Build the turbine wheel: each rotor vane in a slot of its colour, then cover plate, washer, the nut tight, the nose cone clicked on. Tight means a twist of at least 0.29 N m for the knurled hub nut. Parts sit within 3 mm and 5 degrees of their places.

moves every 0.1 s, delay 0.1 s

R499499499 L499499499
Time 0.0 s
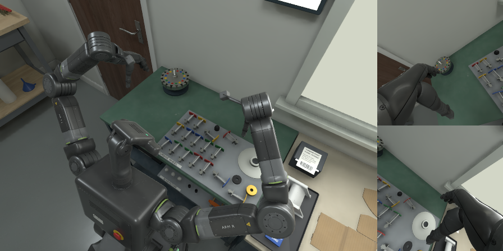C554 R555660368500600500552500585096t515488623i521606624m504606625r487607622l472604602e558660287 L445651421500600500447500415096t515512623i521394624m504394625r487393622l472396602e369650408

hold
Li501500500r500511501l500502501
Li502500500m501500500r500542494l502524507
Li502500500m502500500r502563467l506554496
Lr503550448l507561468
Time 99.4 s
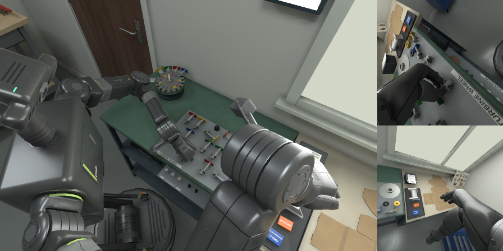C554 R545602283500600500597500522096t515488623i521606624m504606625r487607622l472604602e486605230 L493730372500593537429474565001t515460625i524445626m506444626r490460562l479460556e438677438

L499473503
L499464508i498509496r500499497l500499498
L499460521500501500500e495474517
L499461536500503500500e484469525
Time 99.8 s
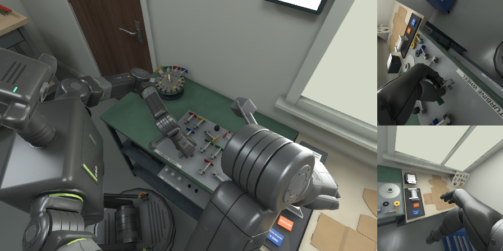C554 R545602283500600500597500522096t515488623i521606624m504606625r487607622l472604602e486605230 L493720373500593537429474565001t515460625i523445626m506444626r490460559l479460553e439672440

L500470550500504500500r500499498l500499498e470470531
L500479560500505500500
L500488565500505500500
L499495566500505500500t501483493r499498499
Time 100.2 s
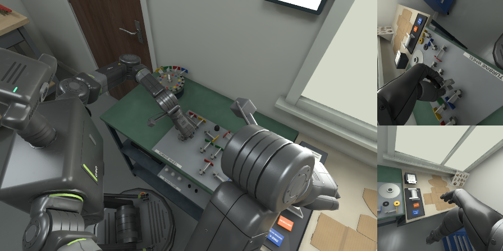C554 R545602283500600500597500522096t515488623i521606624m504606625r487607622l472604602e485605230 L493707393503593537432474569001t515460625i523445625m506444625r490458556l478458551e427660452

L499499566500505500500
L500499565500505500500
L500499565500505500500
L500499565501505500500
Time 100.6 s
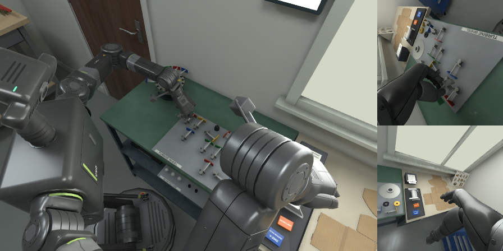C554 R544601283500600500597500522096t515488623i521606624m504606625r487607622l472604602e486605230 L493706421505593537438474574001t514460625i523445625m506444625r490457555l478458551e410652459

L500499565501506500500
L500499565501506500500
L500498565500505499500
L500498564500505499500e500497500
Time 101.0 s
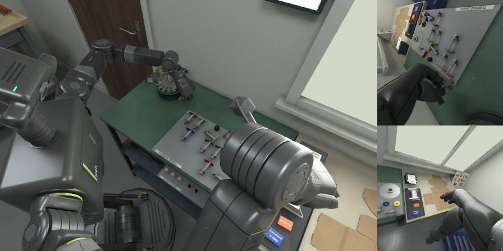C554 R544601283500600500597500522096t515488623i521606624m504606625r487607622l472604602e486605230 L493706449508593536444474578001t514460624i523445625m506444625r490457555l478458551e402648461

L500498565501506500500e508499499
L500498564501506500500e516503498
L500499563501505500500e524505497
L501498559501505500500
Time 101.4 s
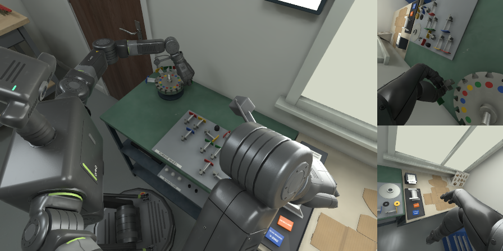C554 R544602283500600500597500522096t515488623i521606624m504606625r487607622l472604602e485605230 L493706477511593535450475583001t514460624i523445625m506444625r490457555l478458551e405648460

L500501547501504500500
L499504532501503500500
L499507517
L500508506
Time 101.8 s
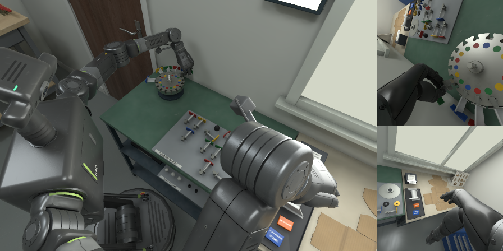C554 R545601283500600500597500522096t515488623i521606624m504606625r487607622l472604602e485605230 L493708497514593534455475586001t514460624i523445625m506444625r490457555l478458551e418650458

L499505501
hold
L499498499501500500500
hold
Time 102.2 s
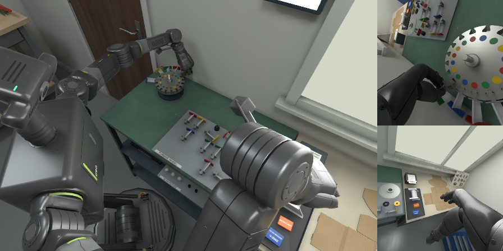C554 R544601283500600500597500522096t515488623i521606624m504606625r487607622l472604602e485605230 L493710499514593535455475586001t514460624i523445625m506444625r490457555l478458551e420651457

hold
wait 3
L500497498
hold
hold
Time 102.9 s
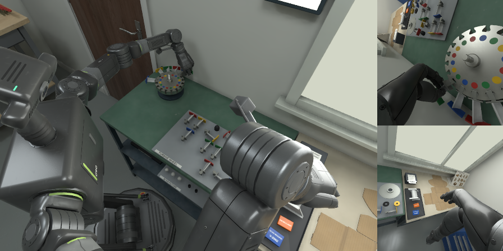C554 R544601283500600500597500522096t515488623i521606624m504606625r487607622l472604602e485605230 L493710499514593535455474586001t514460624i523445625m506444625r490457555l478458551e420651457

hold
L500500498503501500500
L500502497506501500500
L499502497
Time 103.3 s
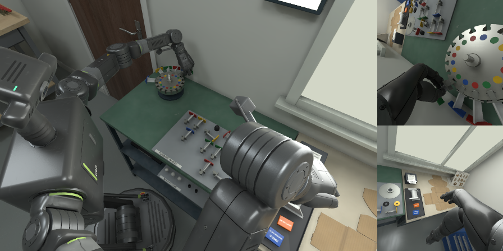C554 R544601283500600500597500522096t515488623i521606624m504606625r487607622l472604602e485605230 L493711499514592538456472585001t514460624i523445625m506444625r490457555l478458551e419651457

L499501498
L499501499
L500501499
L499500499
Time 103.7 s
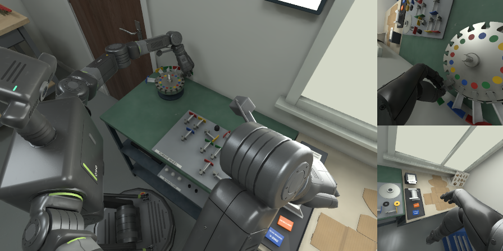C554 R544601283500600500597500522096t515488623i521606624m504606625r487607622l472604602e485605230 L493712499514591540456470584001t514460624i523445625m506444625r490457555l478458551e418652458

L499500498t501483494i499507497
L498500498
L499500498
L499499499
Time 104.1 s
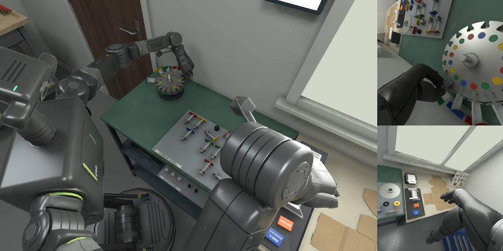C554 R544601283500600500597500522096t515488623i521606624m504606625r487607622l472604602e485605230 L493713499514591540456470584001t514460625i524445625m506444625r490457555l478458551e417652458

hold
hold
hold
L499500499
L499503499
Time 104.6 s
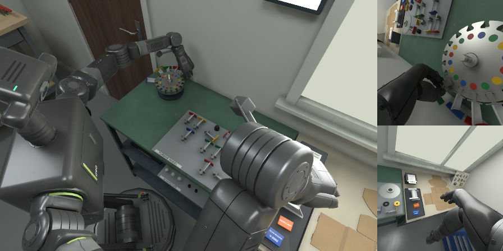C554 R544601283500600500597500522096t515488623i521606624m504606625r487607622l472604602e485605230 L493713499514591540456470585001t514460625i524445625m506444625r490457555l478458551e417652457

L499505498501500499500
L499506498
L498506499
L499505499500500499500t501487496i499506498m500507497
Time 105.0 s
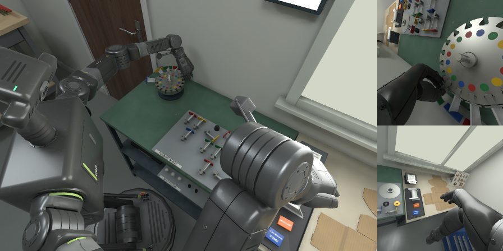C554 R544601283500600500597500522096t515488623i521606624m504606625r487607622l472604602e485605230 L493716499515590540456469584001t514460625i524445625m506444625r490457555l478458551e417653457

Lt500496499i500502500m500502499
L499499498500501500500t500501500i500499500m500499500
Li500498500m500499500
L499499499500500500500t500501500i500498500m500498500
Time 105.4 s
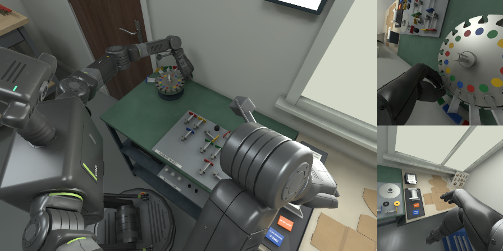C554 R544601283500600500597500522096t515488623i521606624m504606625r487607622l472604602e485605230 L493717499515590540456470585003t514462625i524444625m506443626r490457555l478458551e417654457

Lt500502500i500497500m500498500
Lt501507500i500494500m500495500r500501501l500501501
Lt501506499i500496500r500501502
Lr500502506l501502505
L499497499t500501500r500501504l501501504
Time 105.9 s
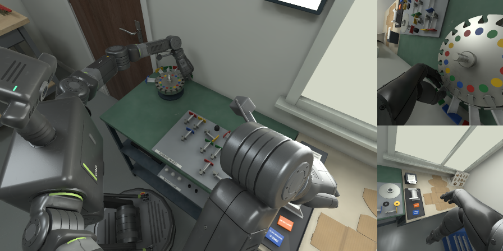C554 R544601283500600500597500522096t515488623i521606624m504606625r487607622l472604602e485605230 L493718499515590540456470585014t514467625i524439625m506439626r490458557l478459551e417654457

L499492499r500501507l501502504
L499485499r500501505l501501503
L499479499r500501504
L499477498500499500500l500500502
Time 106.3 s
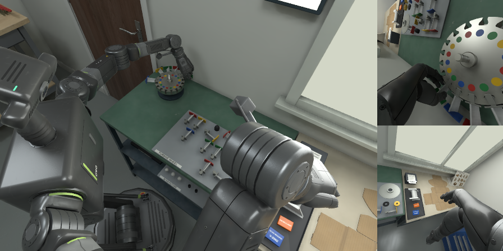C554 R545601283500600500597500522096t515488623i521606624m504606625r487607622l472604602e485605230 L493715499515590540456470585016t514469625i524438625m506438626r490459564l479461557e416653458

L501482491500498500500r500500501
L503490482500497500500l500500501
L506495468500496500500l500499501
L509497454499494500500e485495504
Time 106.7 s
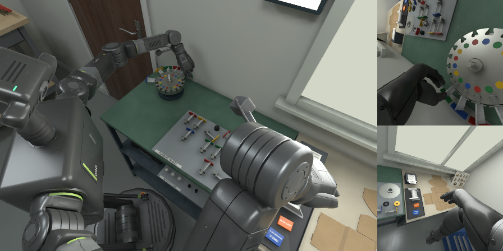C554 R544601283500600500597500522096t515488623i521606624m504606625r487607622l472604602e485605230 L494708495514590541454470583016t514469625i524438625m506438626r490460566l478461559e413651459

L512498443498492500500
L513498437498490500500
L513499435498490500500l501500500
L514499434498490500500
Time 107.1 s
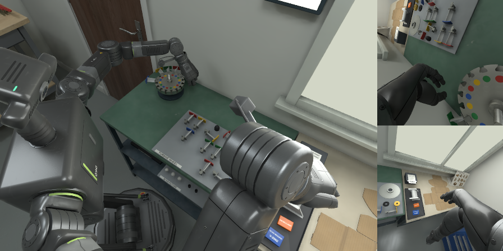C554 R544601283500600500597500522096t515488623i521606624m504606625r487607622l472604602e486605230 L499708474509591541445471578016t514469625i524438625m506438626r490460566l478461559e409650460

L514499434498490500500
L514500434498490500500
L514505436498491500500e523507493
L514513438498491500500
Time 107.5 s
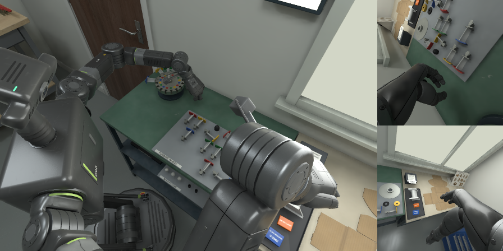C554 R544601283500600500597500522096t515488623i521606624m504606625r487607622l472604602e486605230 L505708446503592539434472570016t514469625i524438625m506438626r490460566l479461559e414653458

L511520446499492500500
L508526455499493500500
L505523472
L502518485499498499500
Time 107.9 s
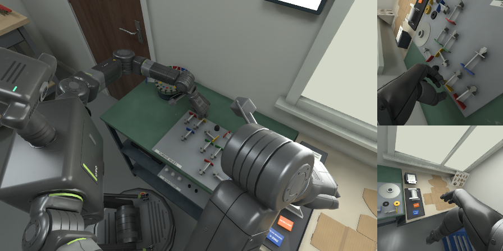C554 R545602283500600500597500522096t515488623i521606624m504606625r487607622l472604602e485605230 L510716423498592538426473562015t514469625i524438625m506438626r490460566l479461559e425658454

L500509495
hold
hold
hold
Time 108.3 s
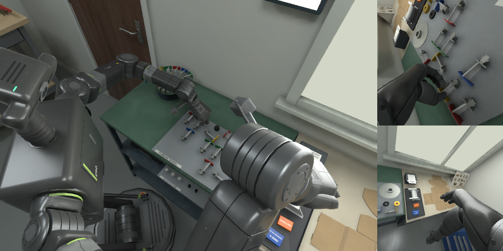C554 R544601283500600500597500522096t515488623i521606624m504606625r487607622l472604602e485605230 L511722419498593537425474561015t514469625i524438625m506438626r490460566l479461559e426661452

hold
hold
L499499501
hold
hold
L499499500
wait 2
L499505500
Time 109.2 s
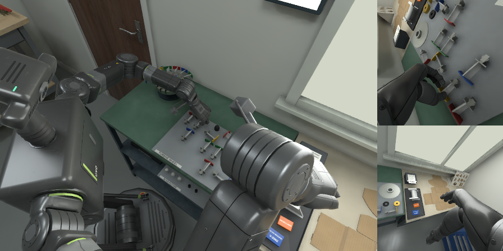C554 R544602283500600500597500522096t515488623i521606624m504606625r487607622l472604602e485605230 L511722419499593537425474561015t514469625i524438625m506438626r490460566l479461559e426661452

L499510500500499500500
L499514500
L499515500500500500500
L499512500
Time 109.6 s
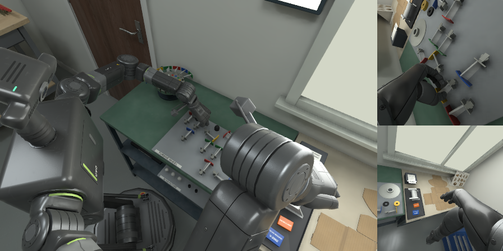C554 R544602283500600500597500522096t515488623i521606624m504606625r487607622l472604602e485605230 L511726419498593537425474560015t514469625i524438625m506438626r490460566l479461559e426663452

L499508500t501495500i500503500m500504500
Lt501493500i500505500m500506500
L499500499500501500500t500493500i500505500m500506500
Lt500494499i500505500m500506499
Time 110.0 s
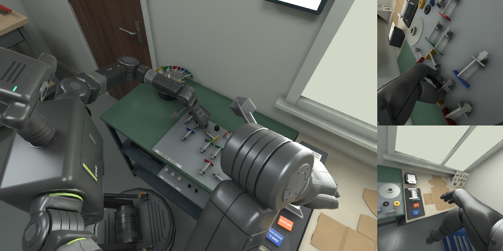C554 R544602283500600500597500522096t515488623i521606624m504606625r487607622l472604602e485605230 L511730419498593537425474561007t515464625i524442626m506442626r490460566l479461559e426665451

L499499500500499500500t500497499i500505500m500506499
Lt500499499i500506500m500501499
Lt501492498i499503499m500503498
Lt501484495i498504497m500505497r500500497l500500498
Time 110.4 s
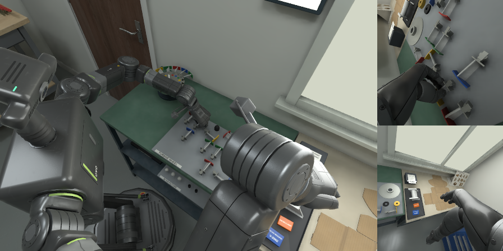C554 R545602283500600500597500522096t515488623i521606624m504606625r487607622l472604602e485605230 L511730419498593537425474560003t515464625i525446626m506445626r490460566l479461559e426665451

Lt502479493i498505497m499508497
Lt502482493i498507497m499508496r500500497l501500497
Lt502483494m499509496r500500497
L500498500t502484494l501499498
